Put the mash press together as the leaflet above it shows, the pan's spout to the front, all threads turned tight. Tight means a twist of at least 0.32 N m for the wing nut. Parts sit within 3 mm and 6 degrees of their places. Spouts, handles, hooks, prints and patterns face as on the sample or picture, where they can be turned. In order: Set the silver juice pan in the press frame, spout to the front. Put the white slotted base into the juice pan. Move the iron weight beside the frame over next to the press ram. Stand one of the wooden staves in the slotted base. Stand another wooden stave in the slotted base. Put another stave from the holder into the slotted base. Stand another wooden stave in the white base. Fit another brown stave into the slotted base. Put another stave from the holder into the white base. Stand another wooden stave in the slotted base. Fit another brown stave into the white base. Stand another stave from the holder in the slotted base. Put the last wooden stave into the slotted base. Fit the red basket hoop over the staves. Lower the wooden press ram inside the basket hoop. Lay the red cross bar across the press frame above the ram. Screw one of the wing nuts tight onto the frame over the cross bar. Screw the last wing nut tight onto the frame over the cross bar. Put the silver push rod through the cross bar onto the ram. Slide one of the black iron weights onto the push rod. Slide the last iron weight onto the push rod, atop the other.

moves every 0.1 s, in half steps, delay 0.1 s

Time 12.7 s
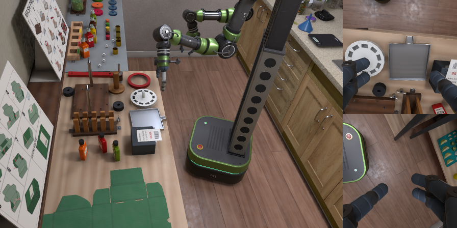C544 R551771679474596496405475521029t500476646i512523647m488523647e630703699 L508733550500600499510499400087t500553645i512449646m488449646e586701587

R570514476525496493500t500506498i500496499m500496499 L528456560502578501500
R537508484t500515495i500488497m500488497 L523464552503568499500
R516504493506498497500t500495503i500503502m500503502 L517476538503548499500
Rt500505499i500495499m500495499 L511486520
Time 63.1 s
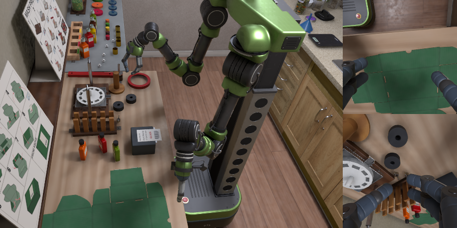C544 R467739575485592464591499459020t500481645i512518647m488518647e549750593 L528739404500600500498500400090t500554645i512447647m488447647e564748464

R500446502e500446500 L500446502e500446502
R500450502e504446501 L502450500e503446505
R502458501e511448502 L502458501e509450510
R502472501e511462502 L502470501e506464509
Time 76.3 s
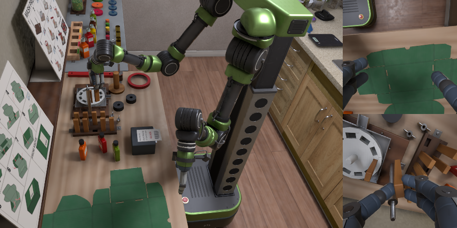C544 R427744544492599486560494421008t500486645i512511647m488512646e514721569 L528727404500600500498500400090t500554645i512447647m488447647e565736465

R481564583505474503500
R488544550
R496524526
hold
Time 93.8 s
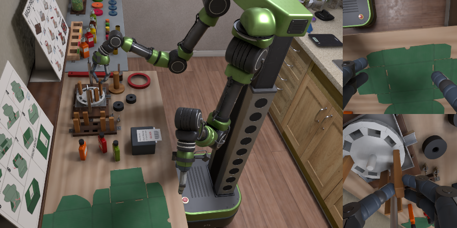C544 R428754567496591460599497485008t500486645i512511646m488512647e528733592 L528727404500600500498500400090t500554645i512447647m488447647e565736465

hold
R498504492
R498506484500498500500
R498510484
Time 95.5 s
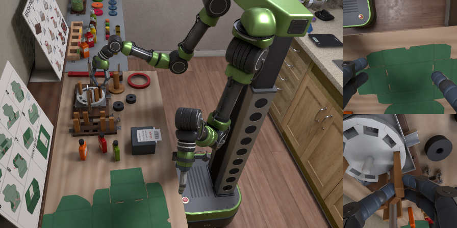C544 R427760565497591460599497486008t500486645i512511646m488512647e529733592 L528727404500600500498500400090t500554645i512447647m488447647e565736465

Rt500502499i500498499m500498499
R502498501t500499500i500501500m500501500
R502496501t500498500i500502500m500502500
R500490502t500497500i500503500m500503500
R501472504500498498500t500497500i500504500m500504500
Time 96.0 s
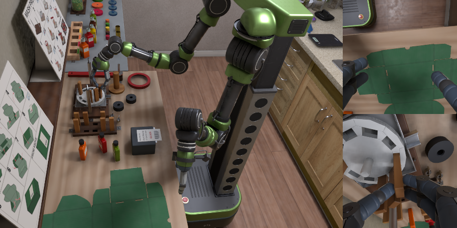C544 R427761565497591460599497486011t500485645i512513647m488513647e530733592 L528727404500600500498500400090t500554645i512447647m488447647e565736465

R501452506498498500500i500504500m500504500
R502438500498504500500
R504436485500514502500i500502500
R512450456503532503500t500499500
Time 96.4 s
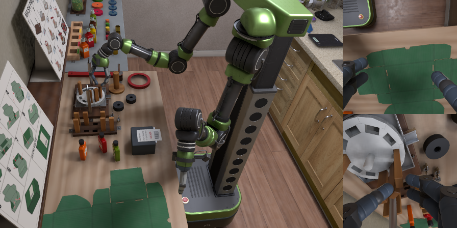C544 R427755565497591459599497486018t500482645i512517647m488517647e528732592 L528727404500600500498500400090t500554645i512447647m488447647e565736465

R519468427505550505500
R529486398507568504500
R532496379507580502500
R534502370508586500500
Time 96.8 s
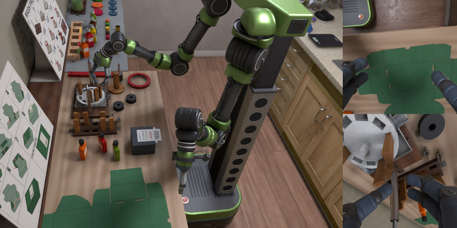C544 R429749555486592464593499463019t500481645i512518647m488517647e530733587 L528727404500600500498500400090t500554645i512447647m488447647e565736465

R536506368508588498500
R534510368509590496500
R534514368507590494500
R531520373506586492500
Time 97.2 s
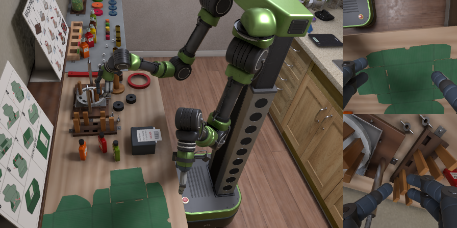C544 R435750534473594478565501424019t500481645i512518647m488518647e530731574 L528727404500600500498500400090t500554645i512447647m488447647e565736465

R527526382504578491500
R521534408500560492500
R514540439498542492500
R507542469
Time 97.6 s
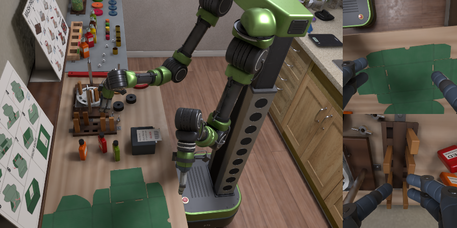C544 R439755514471595494525501403019t500481645i512518647m488518647e522721557 L528728404500600500498500400090t500554645i512447647m488447647e565736465

R502538491
R500534500498500499500
R501532504
R501532504
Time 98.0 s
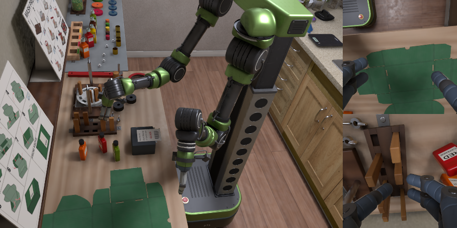C544 R439762510473596496515500401019t500481645i512518647m488518647e521718553 L528727404500600500498500400090t500554645i512447647m488447647e565736465

R502528501
R502520501
hold
hold
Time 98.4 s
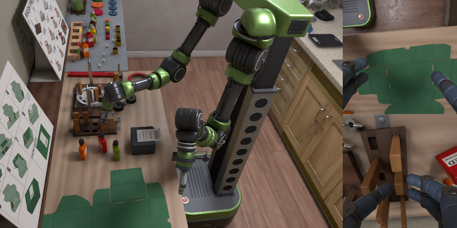C544 R440767510473596495516500401019t500481645i512518647m488518647e521719554 L528728404500600500498500400090t500554645i512447647m488447647e565736465

hold
hold
R501498504t500504500i500495500m500494500
R499500504
R499500504500502502500t500504500i500495500m500494500
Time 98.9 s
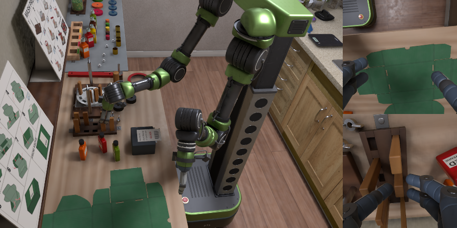C544 R439767510473596495516500401016t500483645i512516647m488515647e521719554 L528727404500600500498500400090t500554645i512447647m488447647e565736465

Rt500504501i500494500m500494500
Rt500500501i500495500m500494500
R503494503500500500500t500501499i500499499m500498499
R505476503t500506497i500497498m500496498
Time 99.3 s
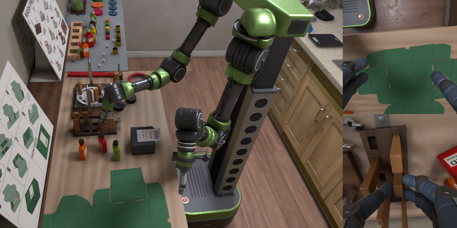C544 R439767510472596496515500401010t500484646i512511647m488510648e521719554 L528727404500600500498500400090t500554645i512447647m488447647e565736465

R505452503t500511495i500495497m500494497
R501424504496496501500t500512495i500492497m500492496
R496404509494490499500
R488390519489484498500t500510496m500491496
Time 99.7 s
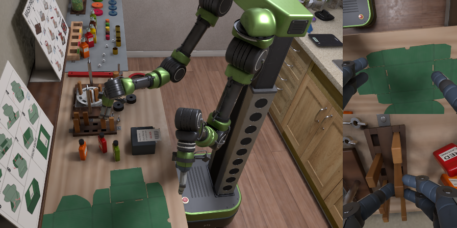C544 R439759510472596494517499401008t500486645i512512646m488511647e521719554 L528728404500600500498500400090t500554645i512447647m488447647e565736465

R483384531487478497500
R475394549489476497500
R471408569493474496500
R467428592499476496500
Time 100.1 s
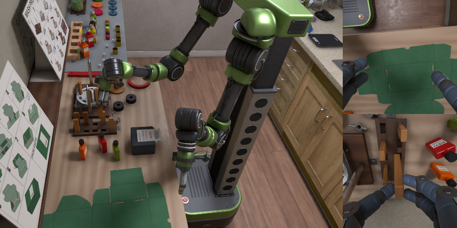C544 R436741515475596485528492404008t500486645i512512646m488511647e519719556 L528727404500600500498500400090t500554645i512447647m488447647e565736465

R465442611504476499500
R462458624506476501500
R459466629508474500500
R454476631508474500500
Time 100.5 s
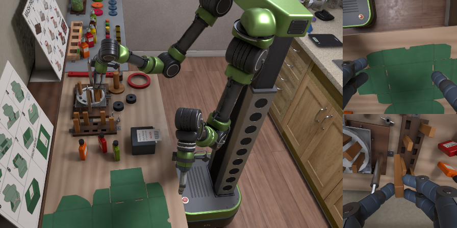C544 R430732533479596483541493409008t500486645i512512646m488511647e515719563 L528728404500600500498500400090t500554645i512447647m488447647e565736465

R447484630507474502500
R442504627505474503500
R441522623503476505500
R442548615501476504500
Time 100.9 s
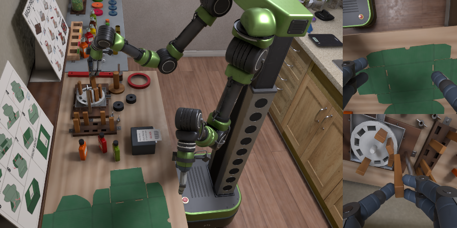C544 R421731554481597484555497416008t500486645i512512646m488511647e511720573 L528727404500600500498500400090t500554645i512447647m488447647e565736465

R444566606499476504500
R445582594499476504500
R448590583499478504500
R454588565499482502500
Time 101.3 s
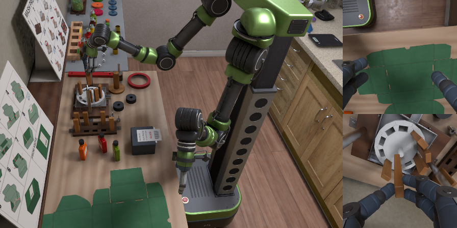C544 R411742571482596481566498425008t500486645i512512646m488511647e511722583 L528727404500600500498500400090t500554645i512447647m488447647e565736465

R464576546499486502500
R478550526
hold
hold
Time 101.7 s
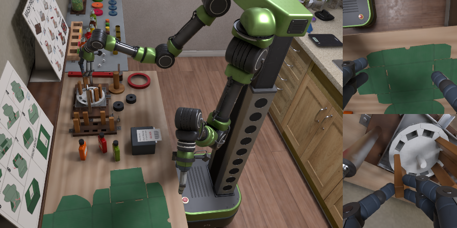C544 R405753578483596479571498430008t500486645i512512646m488511647e511722588 L528727404500600500498500400090t500554645i512447647m488447647e565736465

R502500501
hold
hold
R495504495498498500500
R489508488
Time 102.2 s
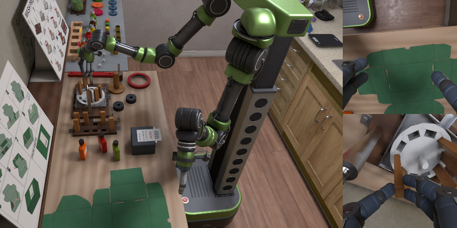C544 R405754578482596479571498430008t500486645i512512646m488511647e511723588 L528727404500600500498500400090t500554645i512447647m488447647e565736465

R489510488
R494510493
R500512500
R502512501
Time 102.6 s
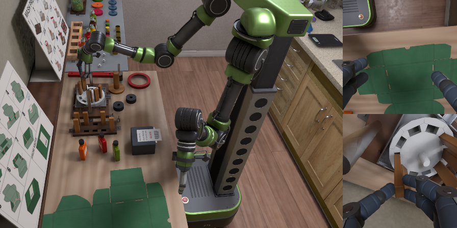C544 R403755576482596478572497431008t500486645i512512646m488511647e510722587 L528727404500600500498500400090t500554645i512447647m488447647e565736465

R503514503
R503512503
R502510501
R502504501
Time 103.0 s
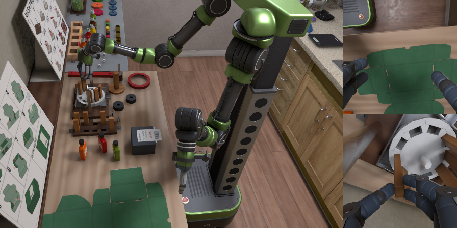C544 R403758576482596478572497431008t500486645i512512646m488511647e510722587 L528727404500600500498500400090t500554645i512447647m488447647e565736465

hold
hold
R502508501
R502518501
R502518501
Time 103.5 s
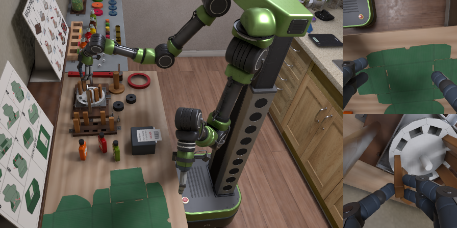C544 R403759576482596478572497431008t500486645i512512646m488511647e510722587 L528727404500600500498500400090t500554645i512447647m488447647e565736465

Rt500507498i500493498m500493498
R502500501t500502499i500498499m500498499
R502498501t500499500i500501500m500501500
R502496501t500498500i500502500m500502500
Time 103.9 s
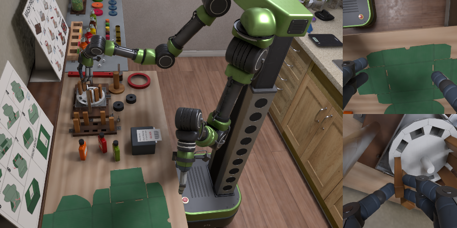C544 R403761576482596478572498431008t500486645i512512647m488511647e511723588 L528727404500600500498500400090t500554645i512447647m488447647e565736465

R500490502t500497500i500503500m500503500
R499472504500498500500t500497500i500504500m500503500
R498452507i500504500m500504500
R506442499499500502500t500499500m500504500
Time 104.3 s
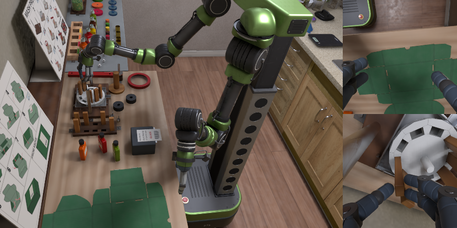C544 R403760577482596478572497431014t500483645i512515647m488514647e510722588 L528727404500600500498500400090t500554645i512447647m488447647e565736465

R521446485497508503500
R547462458495516505500
R570478434496526509500
R587492411495534512500
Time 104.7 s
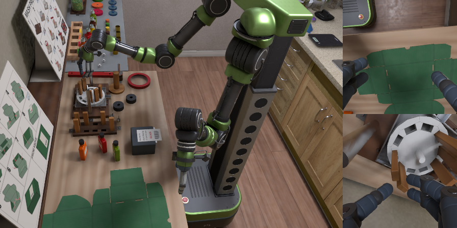C544 R406751574480595477570498429019t500482645i512518647m488517647e511723587 L528727404500600500498500400090t500554645i512447647m488447647e565736465

R596502396495538514500t500499501
R598506388495540514500
R592508381495542514500
R575508375495542514500
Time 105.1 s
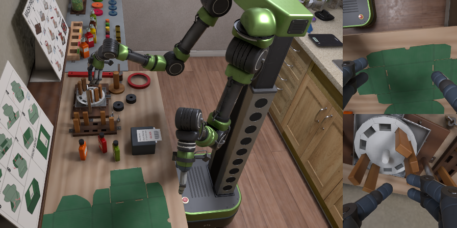C544 R420751558469593480554500416020t500481646i512518647m488518647e524729581 L528727404500600500498500400090t500554645i512447647m488447647e565736465

R550508368497542513500
R518508364497542513500
R487510363497540511500
R459512380496534509500
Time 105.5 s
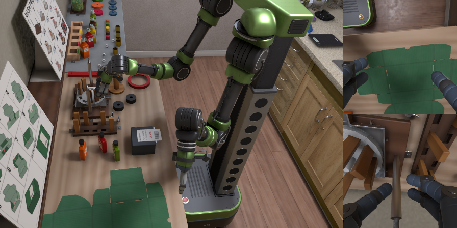C544 R429752537458590487533502405020t500481646i512518647m488518647e528730572 L528727404500600500498500400090t500554645i512447647m488447647e565736465

R438518406496526507500
R436528441495516503500
R445536468494508501500
R469544489
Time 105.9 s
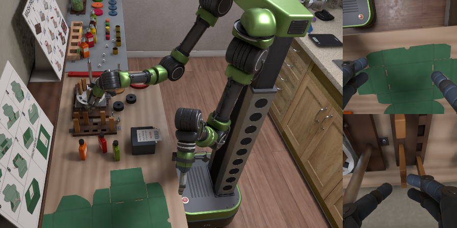C544 R421756520452587493516501401020t500481646i512518647m488518647e518720559 L528728404500600500498500400090t500554645i512447647m488447647e565736465

R490546500
R503548503
R505544503
R503532503
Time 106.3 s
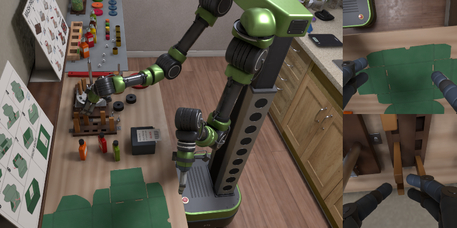C544 R417763518452587493515500401020t500481646i512518647m488518647e516717557 L528727404500600500498500400090t500554645i512447647m488447647e565736465

hold
hold
hold
hold
